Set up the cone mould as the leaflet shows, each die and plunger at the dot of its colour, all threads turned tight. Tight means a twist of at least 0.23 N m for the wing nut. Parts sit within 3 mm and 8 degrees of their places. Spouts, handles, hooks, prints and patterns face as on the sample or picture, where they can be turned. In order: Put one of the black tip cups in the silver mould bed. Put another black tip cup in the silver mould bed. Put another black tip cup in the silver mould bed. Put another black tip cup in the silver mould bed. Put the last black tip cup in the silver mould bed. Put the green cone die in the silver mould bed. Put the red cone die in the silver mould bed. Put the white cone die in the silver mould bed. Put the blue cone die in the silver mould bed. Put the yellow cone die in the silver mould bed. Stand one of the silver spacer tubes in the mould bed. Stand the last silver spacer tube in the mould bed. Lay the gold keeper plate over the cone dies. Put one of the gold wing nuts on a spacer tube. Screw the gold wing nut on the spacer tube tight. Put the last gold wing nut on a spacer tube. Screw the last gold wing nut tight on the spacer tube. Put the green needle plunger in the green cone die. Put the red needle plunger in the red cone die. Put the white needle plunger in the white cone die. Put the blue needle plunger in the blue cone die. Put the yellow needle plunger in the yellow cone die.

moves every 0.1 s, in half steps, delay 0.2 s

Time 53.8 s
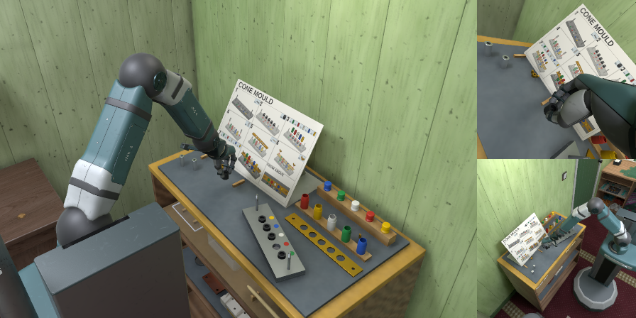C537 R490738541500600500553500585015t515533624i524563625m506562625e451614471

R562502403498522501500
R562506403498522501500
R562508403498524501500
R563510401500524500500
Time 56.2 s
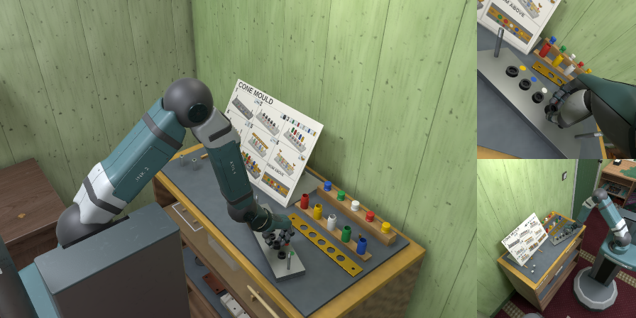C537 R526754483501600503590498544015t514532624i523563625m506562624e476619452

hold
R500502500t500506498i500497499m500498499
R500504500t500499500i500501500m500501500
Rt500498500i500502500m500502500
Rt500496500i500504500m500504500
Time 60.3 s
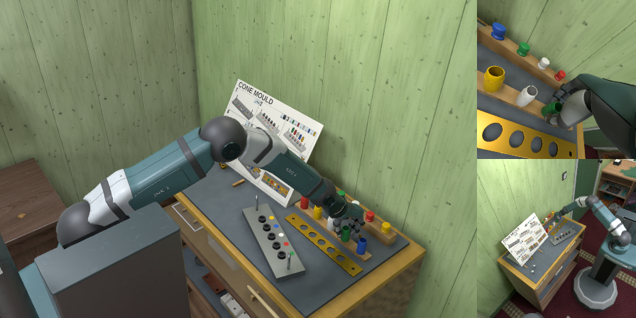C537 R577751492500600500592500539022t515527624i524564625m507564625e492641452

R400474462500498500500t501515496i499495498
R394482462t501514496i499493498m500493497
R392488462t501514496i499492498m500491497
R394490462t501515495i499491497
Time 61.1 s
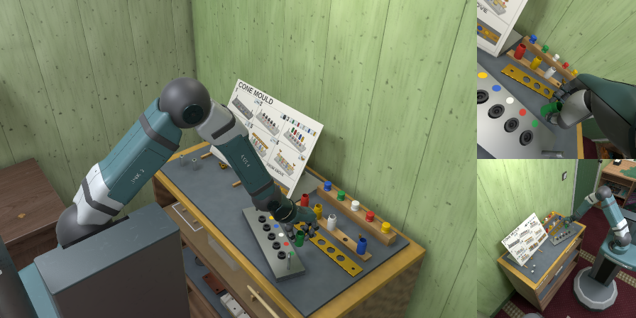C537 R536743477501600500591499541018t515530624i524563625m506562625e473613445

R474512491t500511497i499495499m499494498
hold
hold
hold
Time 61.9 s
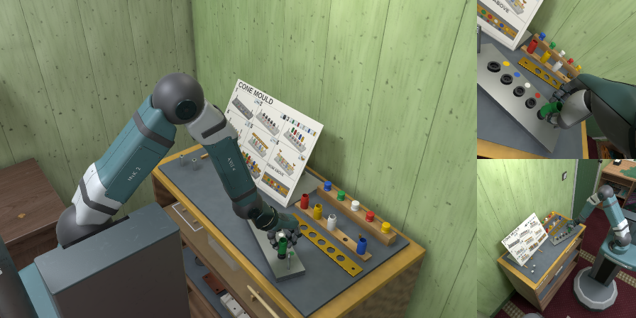C537 R529745474501600498590500544018t515530624i524563625m506563625e472612445

R499500503493488498500
R498500501493490498500
hold
hold
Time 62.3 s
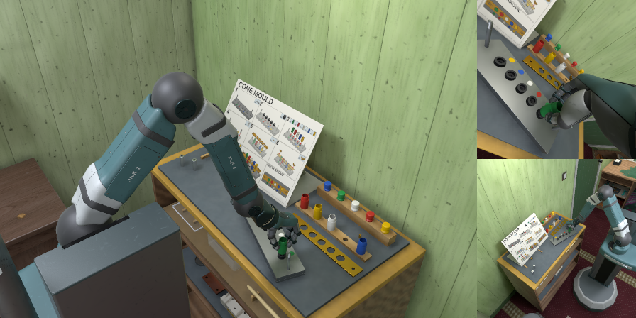C537 R529745475502600493586502551018t515530624i524563625m506563625e472612445

R501500502500500500500
hold
hold
hold
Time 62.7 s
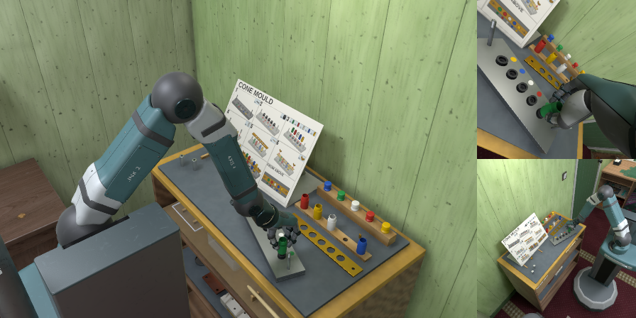C537 R529745475502600492586502552018t515530624i524563625m506563625e472612445

R499500498499498498500
R499504498497496497500
R500508500
R498510501
R498510501
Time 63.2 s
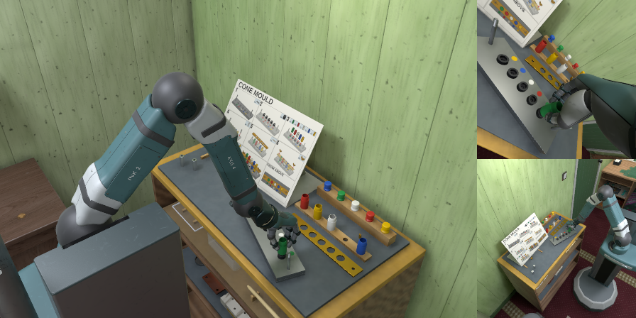C537 R529746474504600491585501553018t515530624i524563625m506563625e472613446

R500508500
hold
R500502500t499511497i499494498m501493497
hold
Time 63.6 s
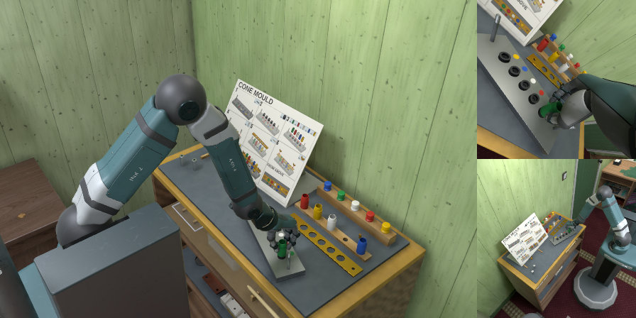C537 R529748475504600491585501553018t515530624i524563625m506563625e473614446

hold
R500502500t500506498i499497499m499496498
Rt501501500i500500501m499500500
R500502500t501499500i500503500m499502500
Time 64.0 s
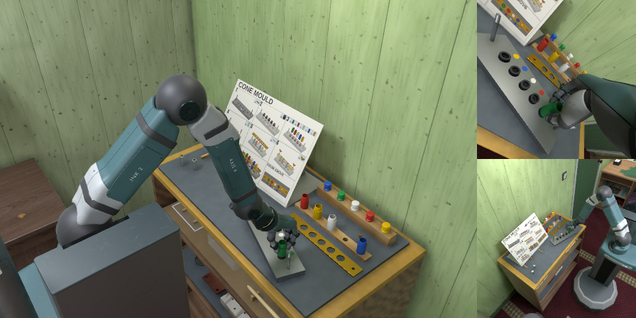C537 R529748475504600491585501553019t514529624i524563625m507563625e473614446

Rt501497500i500505500m500504500
Rt500493500i500508500m500509500
R500500500t500492500i500507500m500509500
R500490500t500495500m500506500
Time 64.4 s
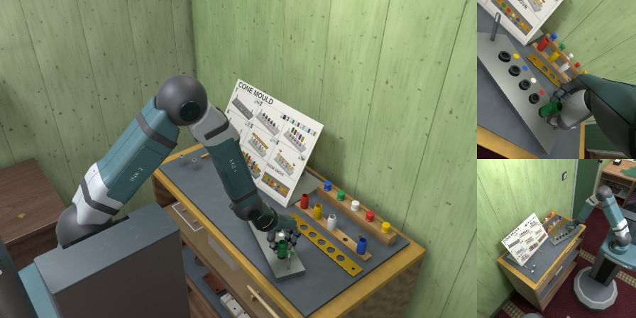C537 R529748474504600491585501553027t515526624i524568625m506567625e474614446

R501478502i500502500
R501460504500498500500
R504450513
R517458543503496501500
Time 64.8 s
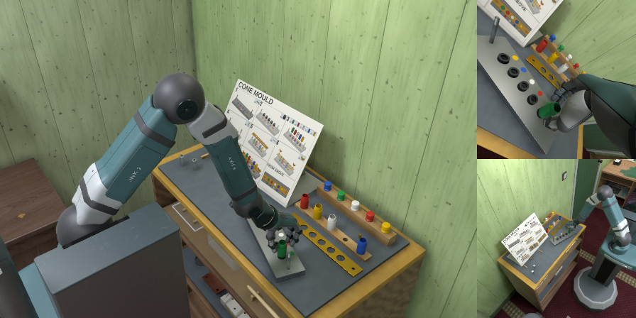C537 R529744475504600491584501554037t515521624i524573625m506573625e471611445

R532474576504494501500
R540488596504492501500
R541496598505492503500
R539500599505494503500
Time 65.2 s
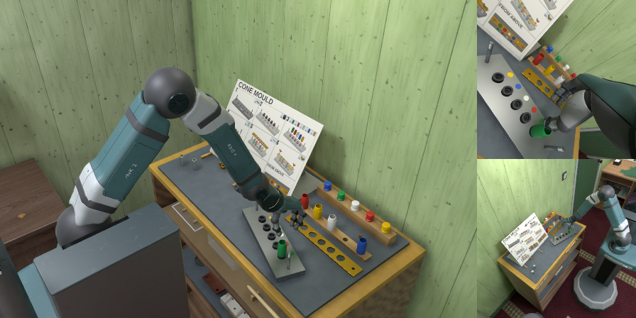C537 R535738488504600493582501557037t515521624i524573625m506573625e469611448

R540504601505496503500
R540508601505496503500
R539510599504496501500
R538512595506496500500
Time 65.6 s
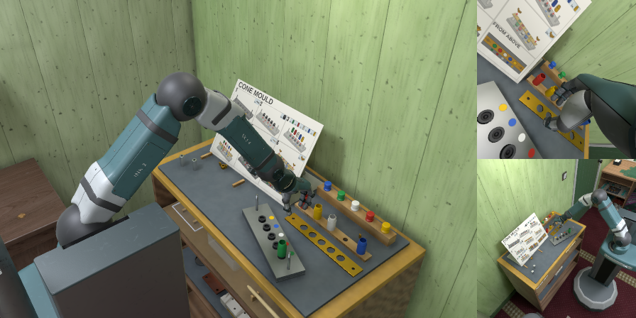C537 R543739508501600496580501560037t515521624i524573625m506573625e473619457

R536516589506498500500
R528520569
R516520545503500501500
R507514523
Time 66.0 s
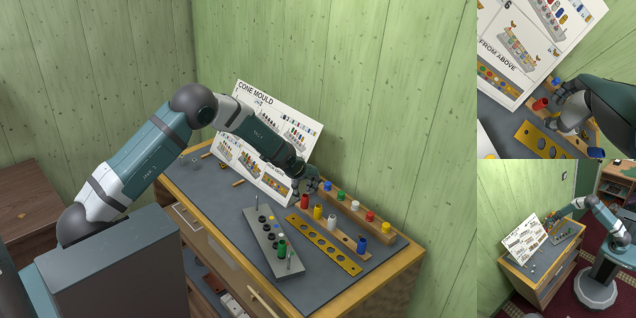C537 R550742526500600499579500561037t515521624i524573625m506573625e478630465

hold
hold
hold
R499512498
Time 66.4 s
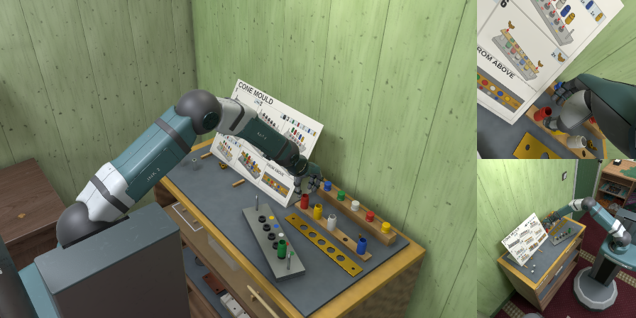C537 R551744529499600500579501561037t515521624i524573625m506573625e478633467

R500524500
R500534500
R500538500t500505500i500495500m500495500
R499536498
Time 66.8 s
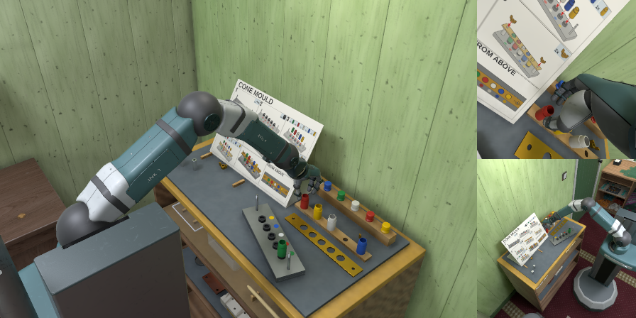C537 R551748529500600500579500561037t515521624i524573625m506573625e480636468

R500528500t500505500i500495500m500495500
R500516500t500504500i500495500m500495500
Rt500503500i500495500m500495500
Rt500503500i500495500m500495500
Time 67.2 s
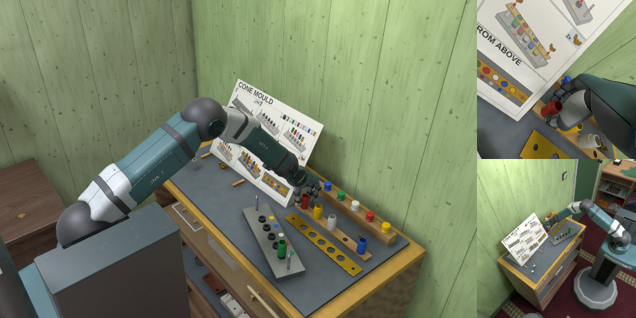C537 R551754529500600500579500561026t515526624i524567625m506567625e481640469

Rt500504500i500495500m500495500
Rt500499500i499500500m500498500
R499496498t501506499i499497499m500498499
R496480493t501513496i499494497m500495497
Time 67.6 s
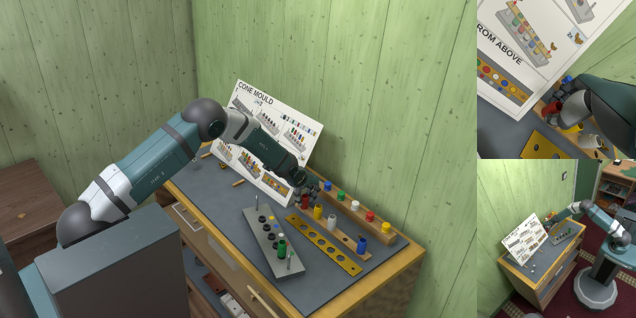C537 R551754529500600500579500561021t515527625i524563626m506563626e481640469

R490464482t502519494i499491497m500493496
R473460454500504500500m500493497
R457466423500506500500i498491497m500492497
R446474408500508500500i498490497
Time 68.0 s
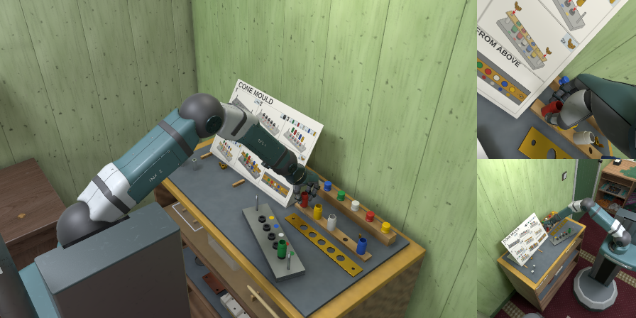C537 R549748524500600500580500561018t516530624i524563625m506562624e479633466

R445480404500508500500
R444486402498510501500t501516495
R446490400499510503500
R446496402499512503500
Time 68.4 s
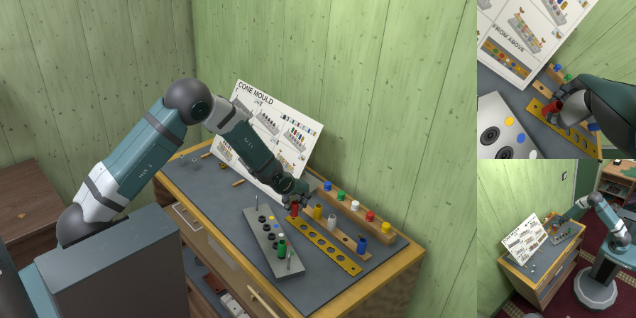C537 R538744505501600500583499556018t516530624i524563625m506562625e473619457

R448502407498512501500
R460510426498508501500
R473514448498506501500
R488512474
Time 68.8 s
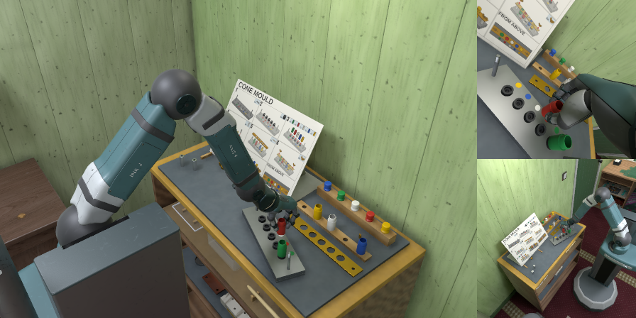C537 R528744487500600500587500549018t516530624i524563625m506562625e470613450

hold
hold
hold
hold
R501504497503504501500
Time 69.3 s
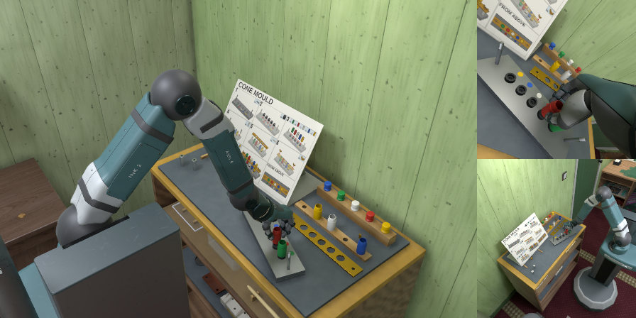C537 R526745484500600500588500548018t516530624i524563625m506562625e470613449

R501508497
R499510498503504501500
R500510500
R500512500
hold
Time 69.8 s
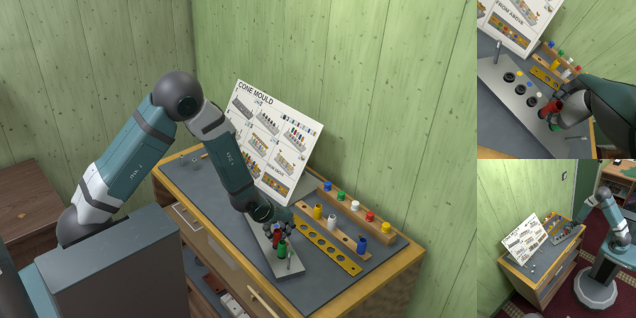C537 R526747483499600501589500546018t516530624i524563625m506562625e472614449

Rt500516495
hold
R498500501
Rt500513497i499493498m500494498
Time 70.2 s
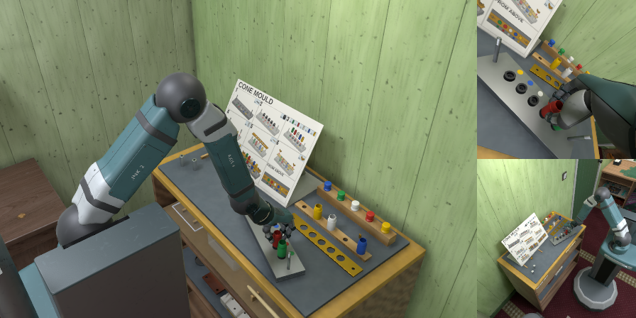C537 R526748483499600501589500546018t515530624i524563625m506562625e472615450

R500502500t500505499i500497499m500498499
R500504500t500499500i500501500m500501500
Rt501497500i500503500m500503500
Rt500496500i500505500m500505500
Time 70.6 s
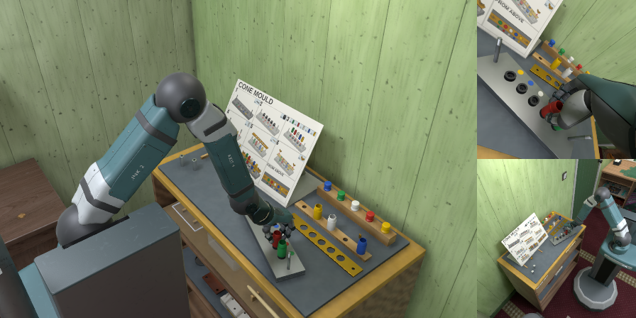C537 R526749483499600501589500546019t515529624i524563625m507563625e473615450

Rt500493500i499509500m500509500
R500498500i500507500
R500490500t500497500m500504500
R500478500t500498500m500501500
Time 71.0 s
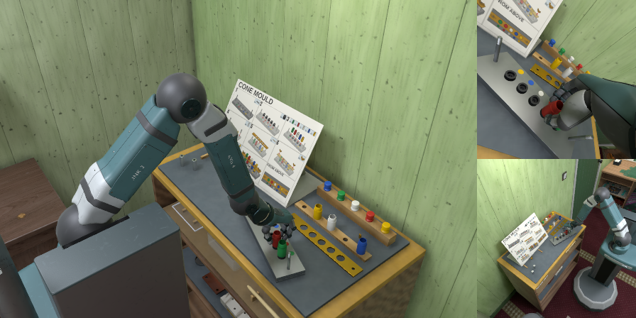C537 R526749483499600501589500546032t515523624i524570625m507570625e473615450

R503460501
R508444504
R537448518
R569464533
